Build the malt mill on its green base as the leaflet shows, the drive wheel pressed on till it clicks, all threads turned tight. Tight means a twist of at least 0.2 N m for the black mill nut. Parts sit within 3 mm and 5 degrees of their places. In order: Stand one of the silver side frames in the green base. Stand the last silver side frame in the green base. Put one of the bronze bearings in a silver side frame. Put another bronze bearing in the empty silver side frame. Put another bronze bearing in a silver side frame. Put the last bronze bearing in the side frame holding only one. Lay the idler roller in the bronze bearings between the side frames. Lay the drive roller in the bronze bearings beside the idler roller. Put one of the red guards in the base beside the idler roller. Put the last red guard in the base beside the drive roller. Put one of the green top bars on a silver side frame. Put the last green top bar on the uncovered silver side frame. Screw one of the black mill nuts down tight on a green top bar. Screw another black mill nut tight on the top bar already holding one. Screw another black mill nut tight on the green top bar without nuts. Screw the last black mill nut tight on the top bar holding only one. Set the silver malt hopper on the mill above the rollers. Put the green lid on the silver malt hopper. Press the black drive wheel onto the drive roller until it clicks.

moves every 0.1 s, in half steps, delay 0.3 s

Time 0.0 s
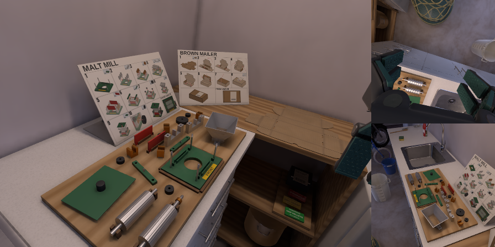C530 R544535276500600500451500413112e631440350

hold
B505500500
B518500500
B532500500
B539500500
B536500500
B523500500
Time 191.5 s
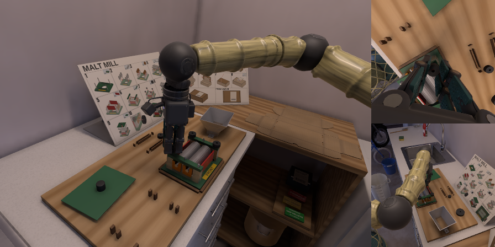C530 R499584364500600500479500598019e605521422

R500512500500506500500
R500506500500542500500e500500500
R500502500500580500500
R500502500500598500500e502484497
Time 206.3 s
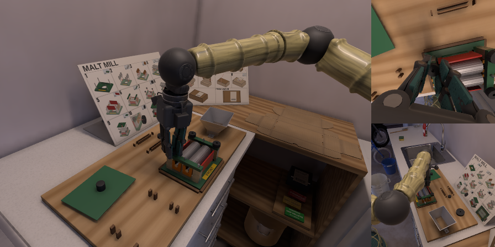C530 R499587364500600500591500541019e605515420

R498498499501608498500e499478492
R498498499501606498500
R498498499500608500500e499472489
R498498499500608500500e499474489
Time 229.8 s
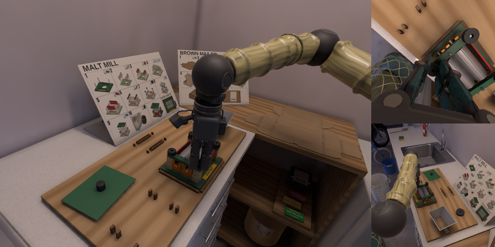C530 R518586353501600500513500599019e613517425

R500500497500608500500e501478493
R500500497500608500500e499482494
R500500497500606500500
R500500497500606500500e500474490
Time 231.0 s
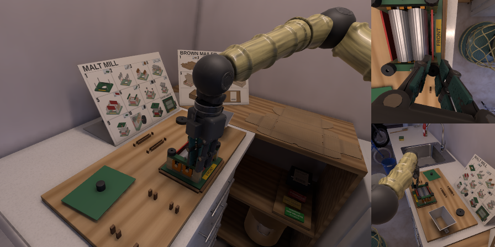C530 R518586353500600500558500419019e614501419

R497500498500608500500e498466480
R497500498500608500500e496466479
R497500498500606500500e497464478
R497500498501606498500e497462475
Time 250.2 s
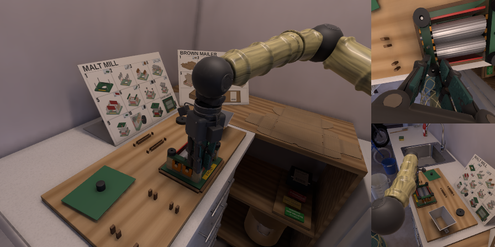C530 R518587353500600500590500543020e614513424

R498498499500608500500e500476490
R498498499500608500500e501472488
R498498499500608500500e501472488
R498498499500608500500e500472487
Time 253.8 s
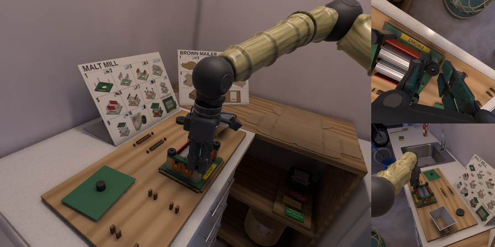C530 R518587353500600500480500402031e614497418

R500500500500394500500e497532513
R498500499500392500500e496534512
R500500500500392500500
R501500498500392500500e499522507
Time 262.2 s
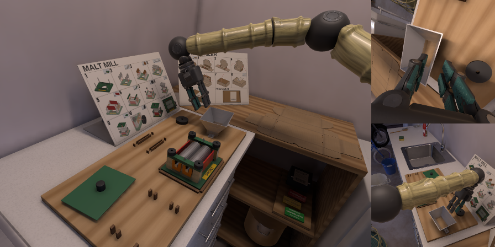C530 R524582438547586480421551534033e611504419

R524536488e525510514
R520540490
R515534494
R508522496
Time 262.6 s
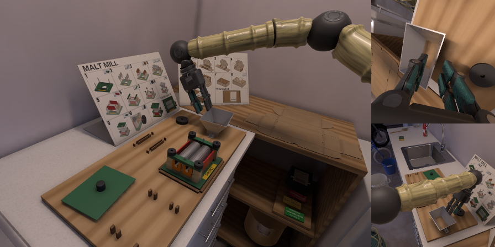C530 R527585437548586481421551533033e612504420

R504510495
hold
R500500500
R500500500
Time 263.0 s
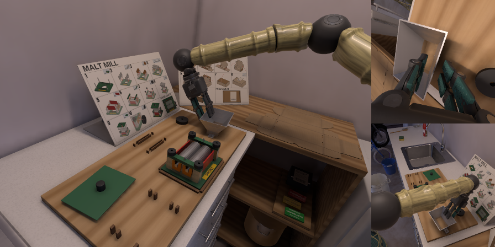C530 R530592436548586481421551533033e615506422

hold
hold
R500498497502500501466
hold
R500498500500500500500
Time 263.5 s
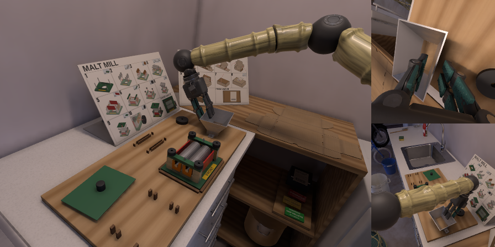C530 R530593435548586481421551533033e615507422

hold
hold
hold
R500496497
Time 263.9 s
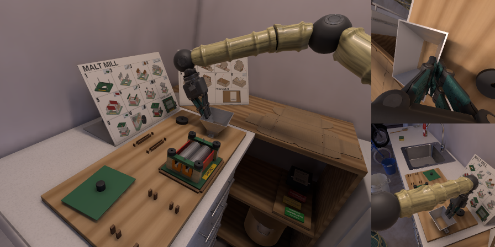C530 R530593435547586481421551534001e615506422

R500476497
R496452492e508484496
R486430469500502500500e503474490
R478424444500504500500e494464482
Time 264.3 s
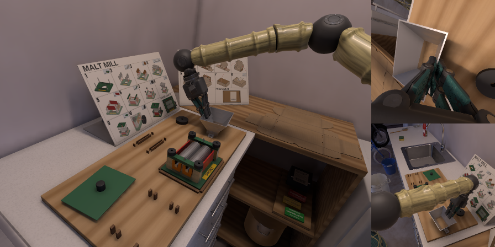C530 R530592435547586481421551533001e615506422

R466430423498504499500e484462475
R459446410498506499500e474468472
R457462403498506499500e468474473
R455470401500506500500e467476471
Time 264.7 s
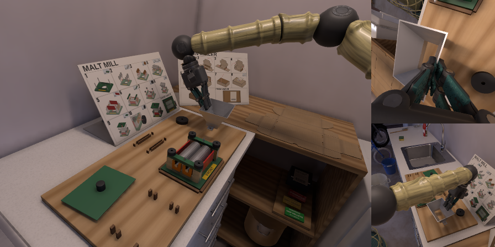C530 R527578428546586480421550535001e616501420

R455474399500508500500e462480470
R453478397498508499500e461484469
R455482399498508499500e459486468
R457490403500506500500e459488468
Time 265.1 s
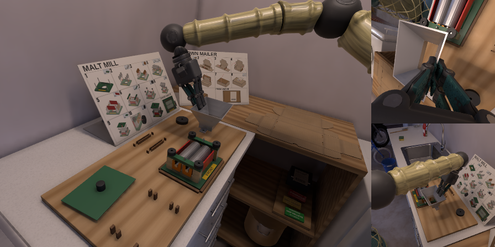C530 R518570407546586478423550538001e610494414

R463500418500506500500e464494472
R471508434e469500478
R481516460e479506488
R490518480497502500500
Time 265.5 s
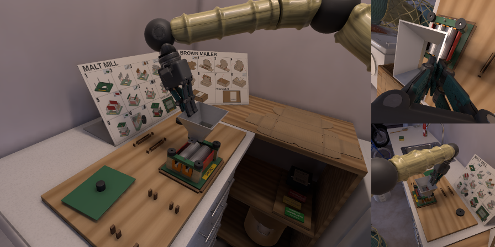C530 R509567386545586476425551542001e602491407

R498514493
R500508497
hold
hold
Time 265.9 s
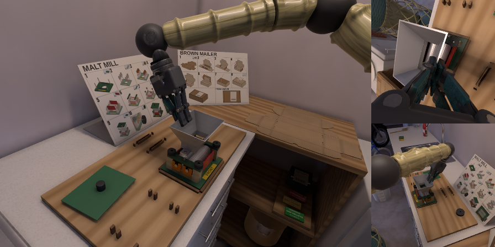C530 R505570378544586475426551543001e596491404

R500498500
hold
hold
hold
R501508498500500497500
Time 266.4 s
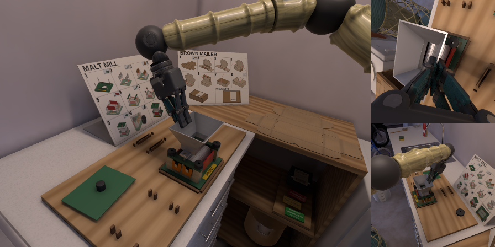C530 R505571378544586474426551543001e596492404

R501516498499500494500
R500522500
R500520500
R501512498
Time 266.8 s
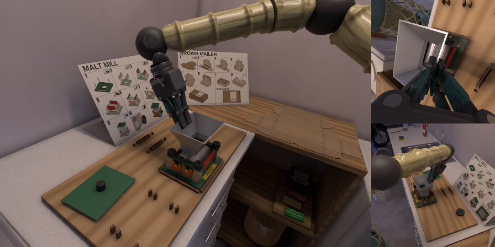C530 R505572378545585474426552543001e596492404

R501506498
R500502500
hold
hold
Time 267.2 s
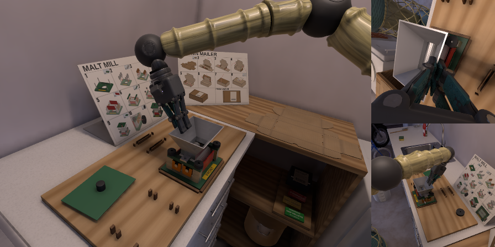C530 R505576378546585474427553543001e594494404

hold
hold
R500500500500500500538
hold
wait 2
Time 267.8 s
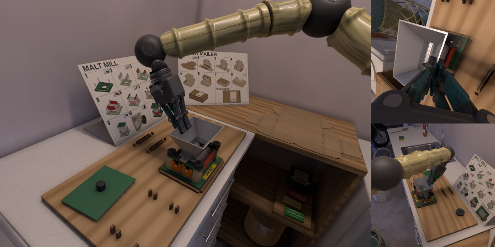C530 R505576378546585474427553543001e594494404

hold
hold
R496490502
R488476506
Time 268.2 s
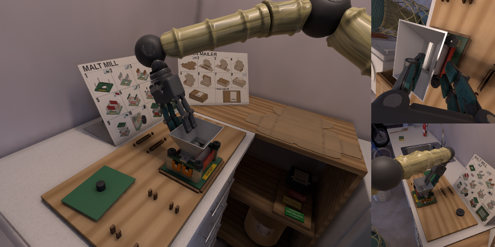C530 R505576378546585474427553543044e594494404

R479458504502500501500e493492489
R472446493503498505500e490486484
R457458474507498511500e483480474
R437486451511496519500e467482461
R422512434513494523500e456490455
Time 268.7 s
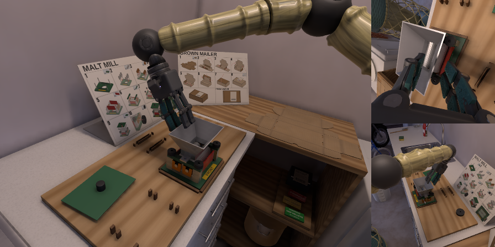C530 R503571379546585474427553543044e593493402

R417528430513494523500e452498455
R419536432512494524500e453502456
R421542433513494525500e453504456
R422544434513494525500e455508457
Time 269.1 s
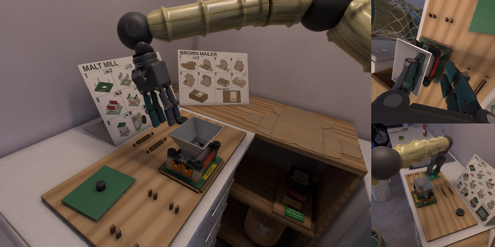C530 R490567370536591481420541544044e587490395

R421546436512494524500e456510455
R422548437510494526500e456512455
R429550442510494526500e459512458
R443550450508496522500e464514464
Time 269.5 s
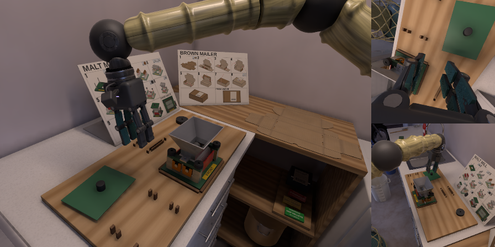C530 R474576356521597491413523543044e577491385

R457548464506496515500e471518475
R473540479503498510500
R487528490
R497518495500500503500
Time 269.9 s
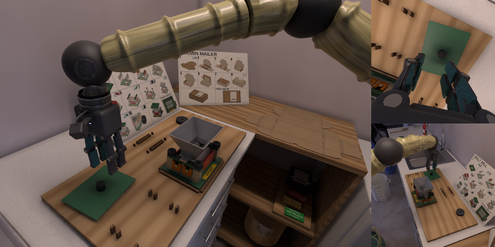C530 R459586343505600498409505540044e568494375

R500510497
hold
hold
hold
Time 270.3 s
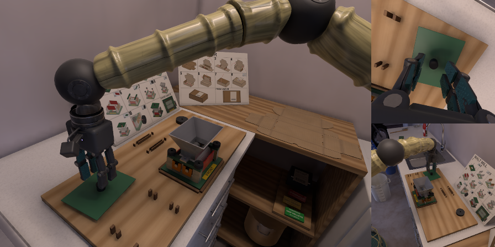C530 R455593340501600500408501540044e564497373

R500518503
R499536504502500501500
R499540504
R499528502e496516505
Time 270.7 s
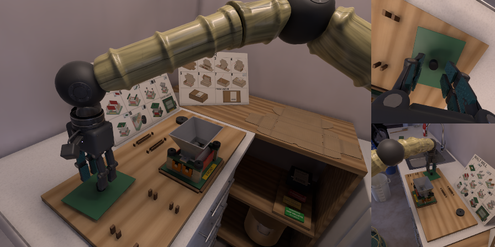C530 R455593340501600500408501540044e564497373

R500516500
R502508501
hold
hold
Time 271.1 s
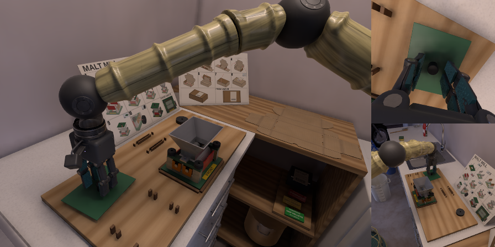C530 R455600341500600500408500539044e563500373

hold
R500500500500500500460
R500500500500500500460
R500500500500500500462
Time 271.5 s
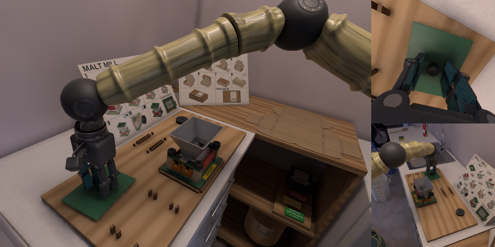C530 R455601341500600500408500540044e563500374

hold
hold
hold
R501488498
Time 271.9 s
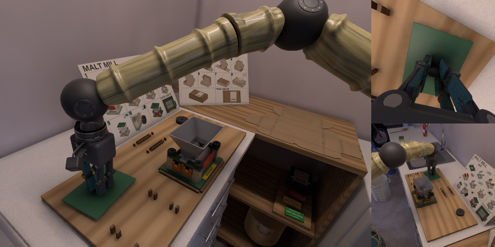C530 R455601341500600500408500540018e563500374

R501464498
R504434501e517470501
R513408505e528456507
R529398512e540446514
R544398519500502500500e552440521
